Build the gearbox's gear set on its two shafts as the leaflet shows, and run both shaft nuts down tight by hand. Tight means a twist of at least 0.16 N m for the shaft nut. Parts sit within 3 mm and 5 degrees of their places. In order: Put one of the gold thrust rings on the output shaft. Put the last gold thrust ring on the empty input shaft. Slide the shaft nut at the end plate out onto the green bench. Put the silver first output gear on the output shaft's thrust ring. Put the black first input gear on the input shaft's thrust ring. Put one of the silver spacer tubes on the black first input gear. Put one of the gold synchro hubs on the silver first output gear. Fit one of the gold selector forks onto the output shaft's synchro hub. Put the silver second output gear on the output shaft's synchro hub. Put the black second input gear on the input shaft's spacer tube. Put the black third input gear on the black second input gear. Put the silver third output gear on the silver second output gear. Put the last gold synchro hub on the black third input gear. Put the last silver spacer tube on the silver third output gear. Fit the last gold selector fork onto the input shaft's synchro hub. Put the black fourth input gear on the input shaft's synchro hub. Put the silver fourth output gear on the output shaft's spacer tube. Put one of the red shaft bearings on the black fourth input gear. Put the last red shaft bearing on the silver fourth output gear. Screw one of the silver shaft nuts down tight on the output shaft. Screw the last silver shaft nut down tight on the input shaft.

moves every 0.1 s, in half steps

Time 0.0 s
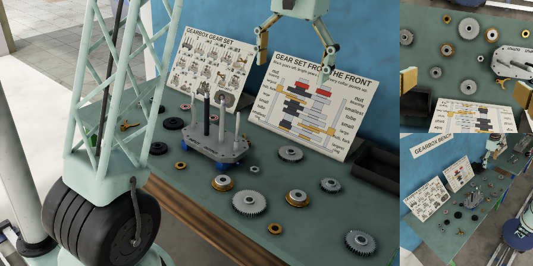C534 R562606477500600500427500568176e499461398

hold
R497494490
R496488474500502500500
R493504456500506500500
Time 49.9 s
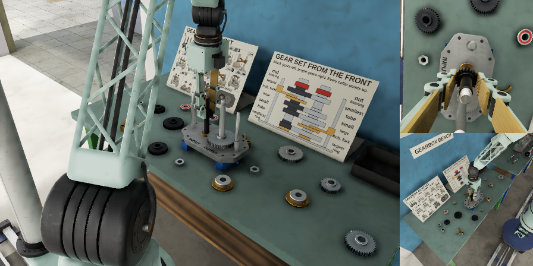C534 R507664525500600499568501573039e488488452

R500580500
R500566500
R500544498
R500526500
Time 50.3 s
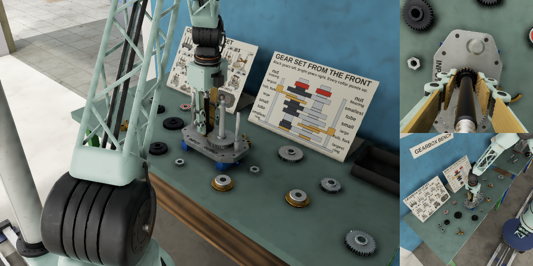C534 R507678525500600500568500573039e490496461

R500510500
hold
hold
hold
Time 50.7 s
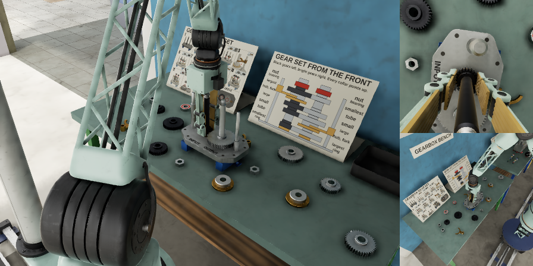C534 R507679525500600500568500573039e490497461

R500500500500500500515
R500500500500500500513
hold
hold
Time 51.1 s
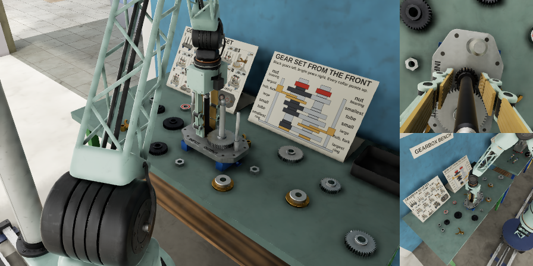C534 R507679525500600500568500573054e490497461

hold
hold
hold
hold
hold
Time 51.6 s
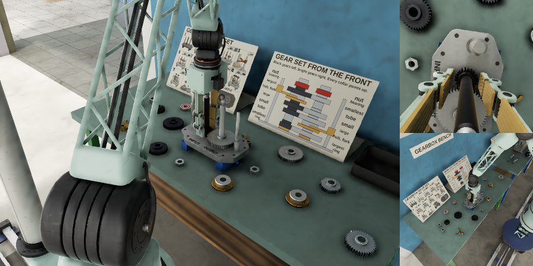C534 R507679525500600500568500573052e491497461

R500480500
R500456500
R500426498
R500408502
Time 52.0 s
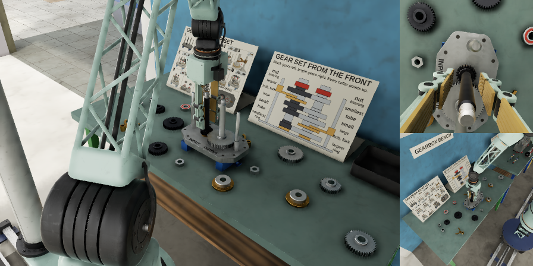C534 R507669524500600501568499573052e489492456

R498396502
R494392506
R479400521
R461412543
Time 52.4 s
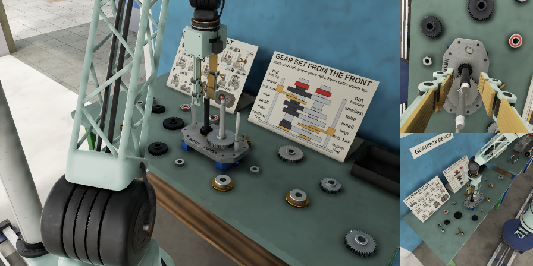C534 R504647527500600501568499573052e485481444

R442442562
R429470575
R424496583
R424512583
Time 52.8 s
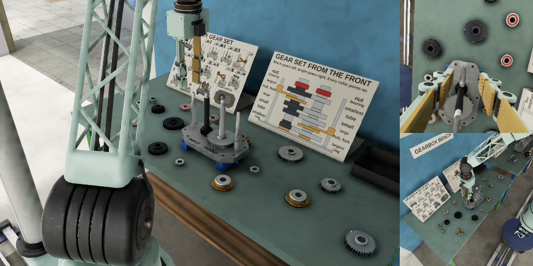C534 R489641543501600499568500573052e477484449

R423526581
R425536579
R427546579
R429554575
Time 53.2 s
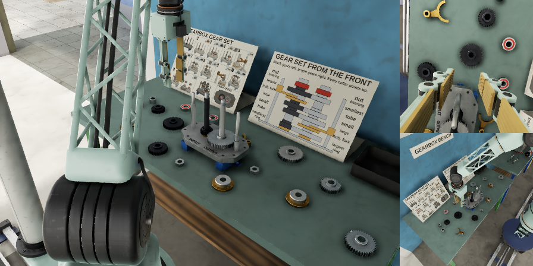C534 R474648559501600498568501573052e469495462

R431560573
R433562573
R433562573
R433564573
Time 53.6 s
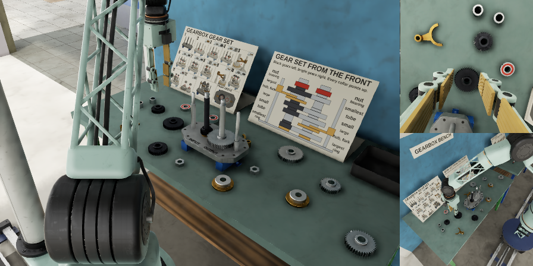C534 R460660574501600498568501573052e462509476

R433562571
R433562571
R431564573
R433564571
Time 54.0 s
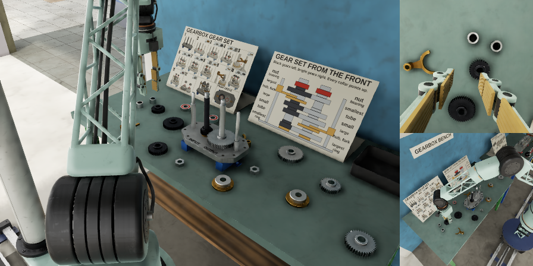C534 R446673589501600498568501573052e454526488

R438564566
R444562560
R455558549
R466552534
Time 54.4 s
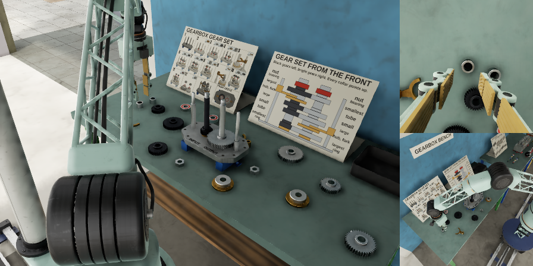C534 R435685600501600498568501573052e447544497

R481538521
R493528511
R498512504
hold
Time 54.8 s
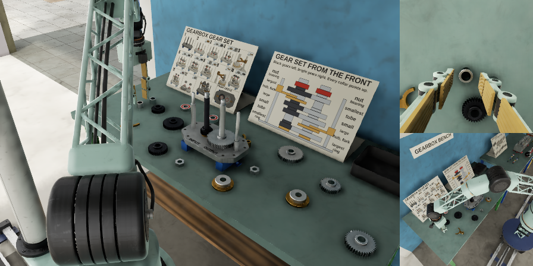C534 R434689603500600499568500573052e445549500

hold
R498518500
R498536500
R500540500
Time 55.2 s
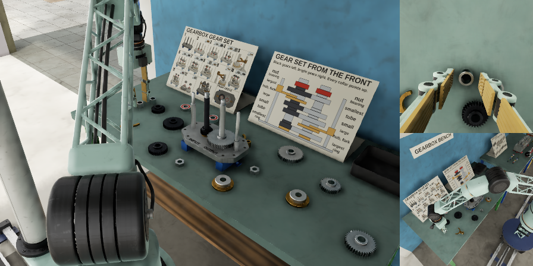C534 R433694603500600500568500573052e445551500

R500526498
R500512500
hold
R500500500
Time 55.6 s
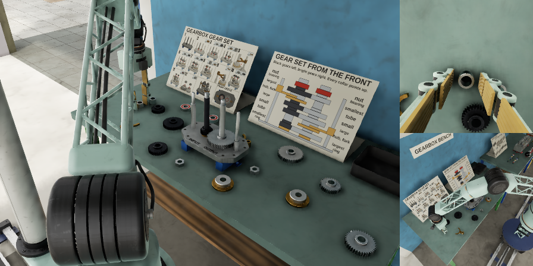C534 R433696602500600500568500573052e445553501

R500498500500500500467
hold
hold
hold
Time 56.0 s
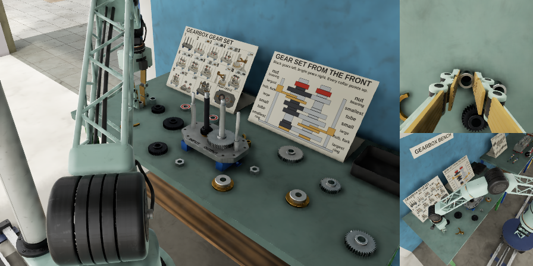C534 R433696602500600500568500573028e445553501

hold
hold
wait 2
R502480496
R507460491
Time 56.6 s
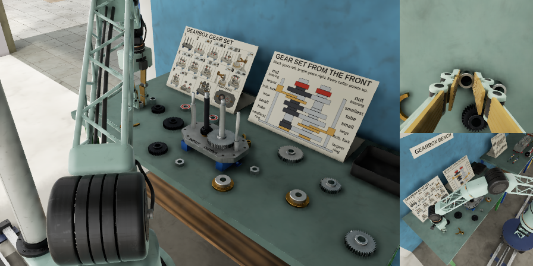C534 R433695602500600500568500573028e445552501

R521436479
R536428463
R550424446
R560430436
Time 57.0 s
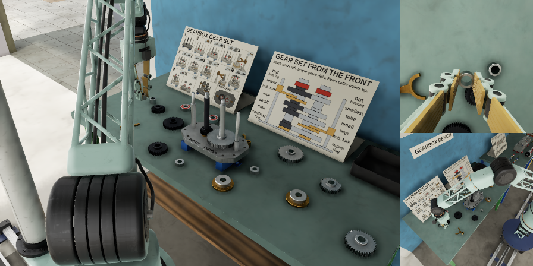C534 R440681595500600502568499573028e449535493

R563440432
R565440429
R567442429
R567442429
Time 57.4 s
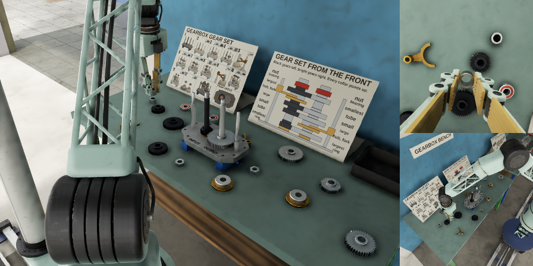C534 R454668581500600502568499573028e458517482

R567442429
R565442429
R565442429
R567442429
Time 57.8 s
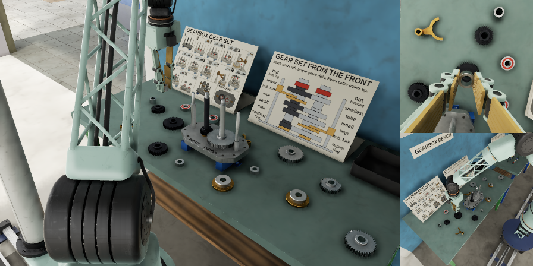C534 R468657566500600502568499573028e465501469

R567442429
R567444429
R567444429
R567444429
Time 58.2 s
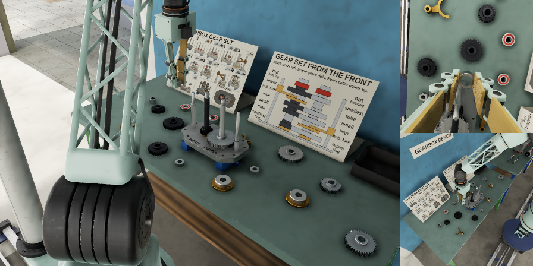C534 R482644551500600502568499573028e473489456

R569450427
R571458425
R571470427
R567482429
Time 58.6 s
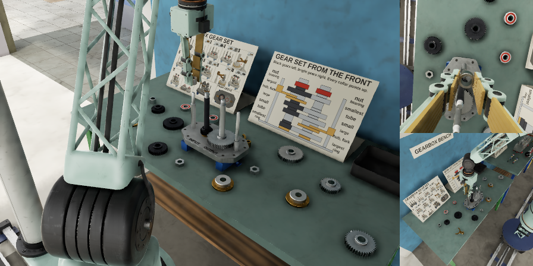C534 R496635536499600502568499573028e479479442

R558496440
R545504453
R530508470
R517508483
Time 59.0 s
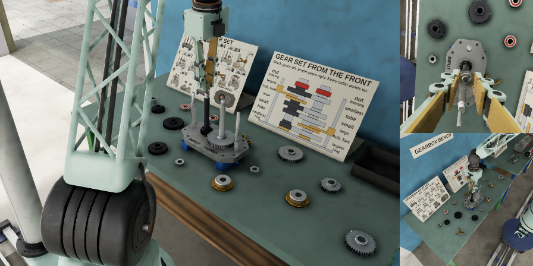C534 R506636525499600501568500573028e484476436

R508506493
hold
hold
hold
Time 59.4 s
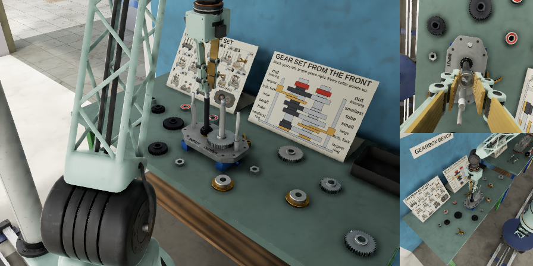C534 R507636525500600500568500573028e484476437

R500512500
R500526500
R500534500
R500534500
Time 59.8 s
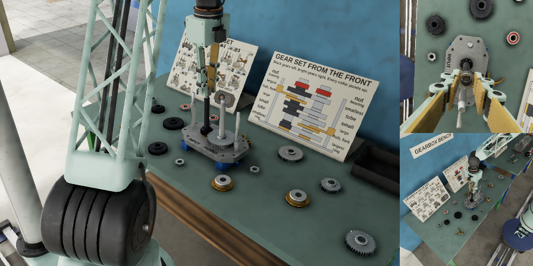C534 R507641525500600499568500573028e485478439

R500536500
R500544500
R500562500
R500578500
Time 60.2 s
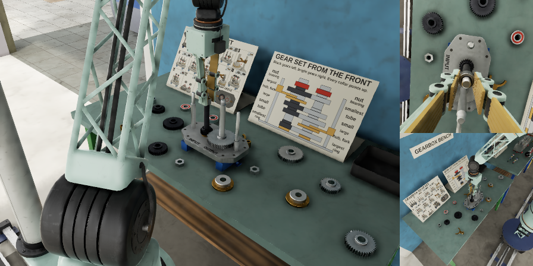C534 R507651524500600499568500573028e486482445

R500586500
R500582500
R500572500
R500558500
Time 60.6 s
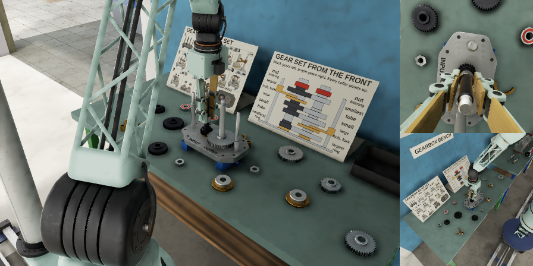C534 R507668525500600499568501573028e489490455

R500536498
R500522500
hold
hold
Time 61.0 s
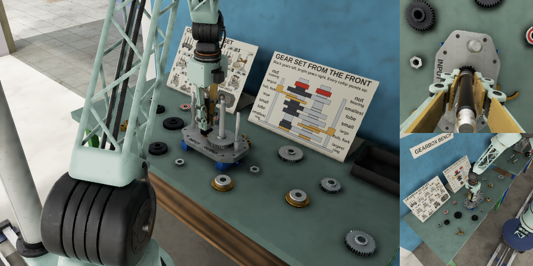C534 R507674525500600500568500573028e490493458

R500500500
hold
R500500500500500500514
hold
hold
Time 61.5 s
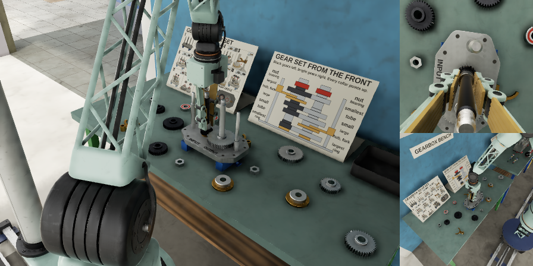C534 R507674525500600500568500573032e490493458

hold
hold
hold
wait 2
R500482500
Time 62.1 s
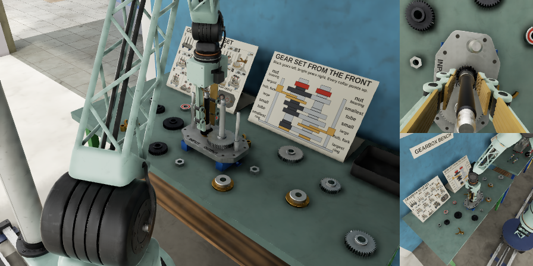C534 R507674525500600500568500573042e490493458

R500458500
R500430498
R500414500
R502400498
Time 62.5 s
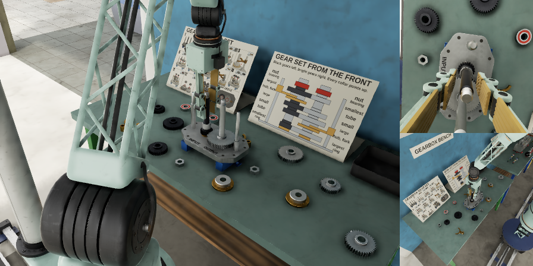C534 R507658524500600501568499573042e488486450

R506394496
R519400481
R536414465
R556440446
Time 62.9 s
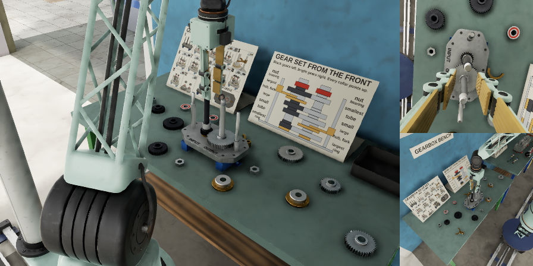C534 R512638519501600501568499573042e486476436

R569466431498500502530
R577492425
R579506422
R577522425
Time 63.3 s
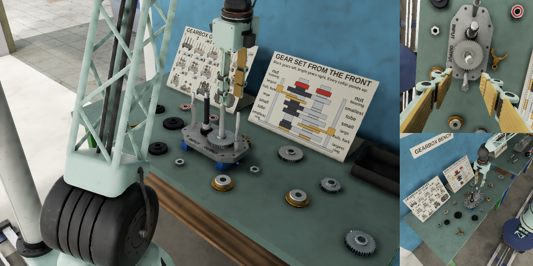C534 R528637504499600502568500573065e493471425

R575534427
R569546429
R568554433
R566562435
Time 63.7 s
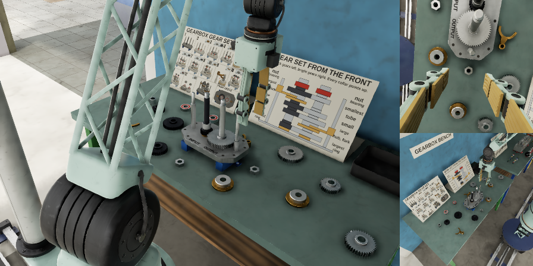C534 R542647490498600501568500573072e503472422

R564566436
R564566437498500496500
R562566438
R564566437
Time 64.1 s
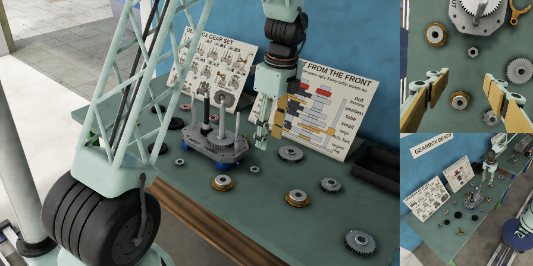C534 R556660477498600501568500573072e516477423

R564568436
R564566437
R562566438
R556566442
